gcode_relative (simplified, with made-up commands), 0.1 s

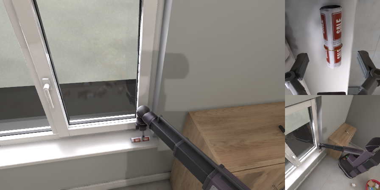R 623 557 65, 0 0 -100, -95 -31 0, 70. Camera -124 511 960, 79 6 -61, 12 -99 5

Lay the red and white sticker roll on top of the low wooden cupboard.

G91 G1 X-0.1 Y0.0 Z-7.2
